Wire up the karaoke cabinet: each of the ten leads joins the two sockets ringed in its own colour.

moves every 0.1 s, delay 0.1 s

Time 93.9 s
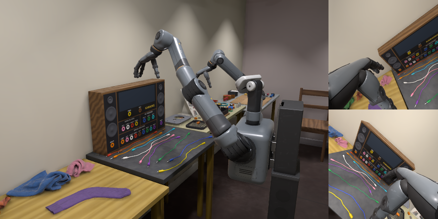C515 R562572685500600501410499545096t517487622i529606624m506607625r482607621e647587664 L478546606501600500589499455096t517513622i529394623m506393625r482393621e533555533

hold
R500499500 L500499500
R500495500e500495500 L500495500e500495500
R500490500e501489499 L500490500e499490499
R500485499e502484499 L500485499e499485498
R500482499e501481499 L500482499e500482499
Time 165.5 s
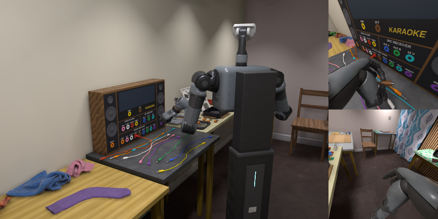C515 R656622755479589540596512525071t517487622i529605624m506544575r487540567e693615665 L498650724483586548587490548000t515467607i525446609m506455564r486457556e536625627

L479506465501482502500
L479507466501482502500t503489495i499509494e502501488
L477508467500482501500t503493497i499506496m500500499e501501491
L475509469500482501500t503494498i500505497e501501494
L473513474500481502500
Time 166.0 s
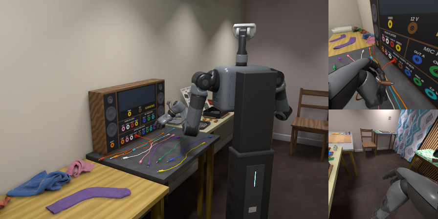C515 R656622755479589540596512525071t517487622i529605624m506544575r487540567e693615665 L486654704466585540566491575000t515467607i525445609m506455563r486457556e538626619

L470517482500482502500
L469521495500482501500
L470523507500482501500i499507496
L473523514500485502500t503492497
L475519516500488502500t503491496i499509495m500500501
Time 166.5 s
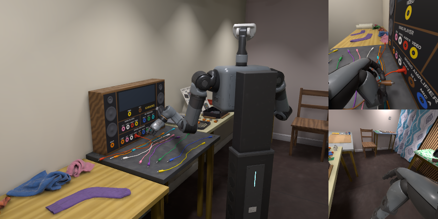C515 R656622755479589540596512525071t517487622i529605624m506544575r487540567e693615665 L471664699453584527539493592001t516467608i525445609m506455563r486457556e537625628

L481513512500493501500t503489496i499510495
L487507508t503488495i499511494
L492502504t503487494i499512493
L496500502t503490496i499509495
L498500502t503494498i500506497m500500499
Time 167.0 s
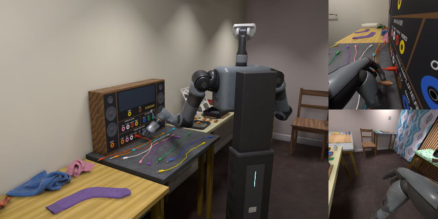C515 R656622755479589540596511525071t517487622i529605624m506544575r487540567e693615665 L461670705448583521529494596000t515467608i525446609m506455564r486458556e532620641

hold
hold
Lt503493497
hold
hold
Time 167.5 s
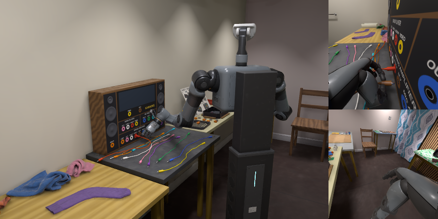C515 R656622755479589540596511525071t517487622i529605624m506544575r487540567e693615665 L461670705449583521529494596001t515467608i525445610m506455563r486458556e532620641

hold
hold
hold
hold
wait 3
L496501501502495501500
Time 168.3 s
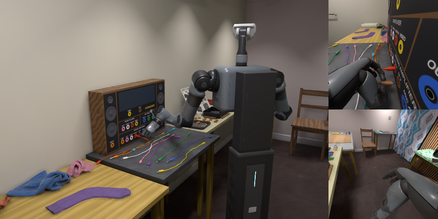C515 R656622755479589540596512525071t517487622i529605624m506544575r487540567e693615665 L461671705449583521529494595001t516467608i525445610m506455563r486458556e532620641

L493501503503492503500
L494501504502495502500
L496501503501498501500
L497499502
L497498502t503492497i500507496
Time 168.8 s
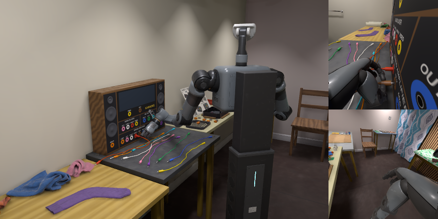C515 R656622755479589540596512525071t517487622i529605624m506544575r487540567e693615665 L458671706444581519521491597001t515467608i525445610m506455563r486458556e531617645

L496499502501501501500t503491496i499508495m500500501
L497498503502501502500t503490496i499509495
L497497503502501503500t503489495i499510494
L498497504502501503500t504488495i499511494
L498497504t505487494i499512493
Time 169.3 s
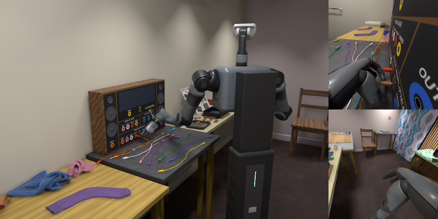C515 R656622755479589540596512525071t517487622i529605624m506544575r487540567e693615665 L457670707443579521522490597000t514466608i525445609m506455564r486458556e531618645

L498497504501500501500
hold
hold
L498497505501500501500t506485493i499514491
L497496506501499501500t507478488i499520485
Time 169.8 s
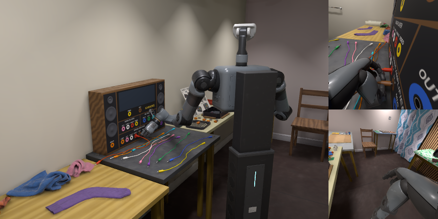C515 R656622755479589540596512525071t517487622i529605624m506544575r487540567e693615665 L457670707441578522522489597000t514466608i525445609m506455564r486458556e531618645

L496496507501498501500t507477487i498521484
L496496508501498501500
L496497509501499502500i498522483
L495497509501499502500
L494497510501499501500
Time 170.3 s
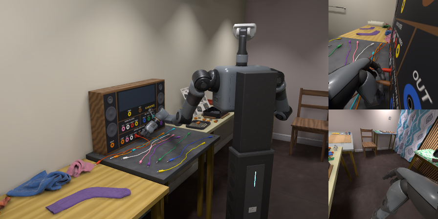C515 R656622755479589541596512525071t517487622i529605624m506544575r487540567e693615665 L456669708439576520518489598000t511463606i525445610m506455564r486457556e530616648

L495497510501499501500e502494512
L496497508e504496510
L496497508
L496497508501501501500
hold
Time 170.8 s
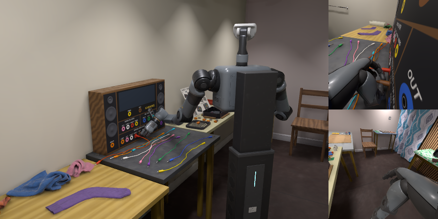C515 R656622755479589541596512525071t517487622i529605624m506544575r487540567e693615665 L456669709438576519516489598000t511462606i525444610m506455564r486457556e531615651

hold
L498498504t509483490i498520485r500500501
L500500500t507493496i499509492m500501505r500501504
L500500500t504504500i500496498m500502508r500500507
Lt504508501i501491499m500500506r500502508
R500500500 L500496500500500500500t504509501i501491500m500499507r500502508
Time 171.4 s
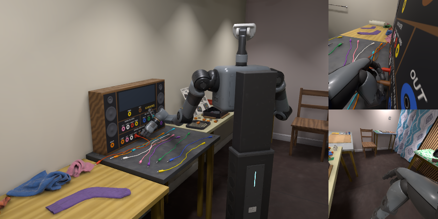C515 R656622755479589540596511525071t517487622i529605624m506544575r487540567e693615665 L456670709437576520516488598000t512464606i525443609m506456568r487458560e532616650

R499500500 L500495498t504507501i501493500m500499507r500501506
L502492496t502503501i500498501m500500505r500500504
L506489495m500500501
L512487492500503500500t500499500i500501500r500500499
L517487489500506499500r500500498
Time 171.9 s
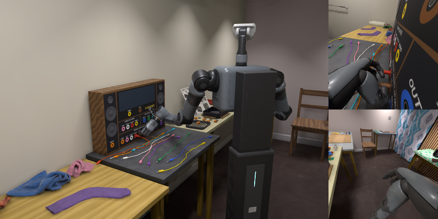C515 R656623755479589540596511525071t517487622i529605624m506544575r487540567e693615665 L457666707438576520516488598011t517473608i526434609m506456576r487460569e533617647

L519488486499511499500r500500498
L520490487498516499500
L519493487497517499500
R501500499 L520494489496517499500
L522495492496517500500
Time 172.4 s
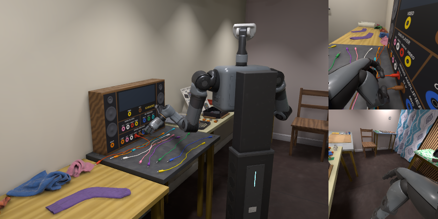C515 R656623755479589540596512525071t517487622i529605624m506544575r487540567e693615666 L466660702444577530535489593010t517472607i526435609m506456576r487460567e539625630

L523495495496517501500
L523496500495517502500e495501474
L522498504495517502500e486499477
L521501507496517501500e489499482
L521501511496517501500e495499487
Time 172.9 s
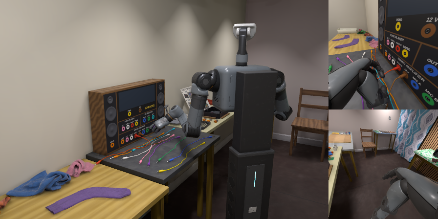C515 R656623755479589540596512525071t517487622i529605624m506544575r487540567e693615665 L480657700456580541566498575010t517472607i526435609m506456576r487460567e539626614

L520500513497518500500
L519500514497518499500e501499492
R500500500 L518501515498518499500e501500494
L516502516498518498500e496499495
L515503517498518497500e493498496
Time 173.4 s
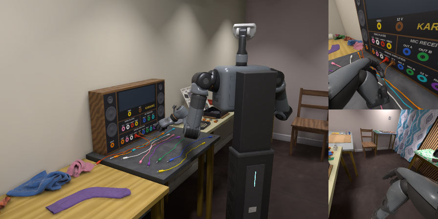C515 R656623755479589540596512525071t517487622i529605624m506544575r487540567e693615665 L490657707470582548586502552010t517472607i526435609m506456576r487460567e538626609

L514503518498518496500e491498498
L513505518498518495500e490498500
L511507519498518495500e489497503
L508509520497518495500e487496505
L503511520497518496500
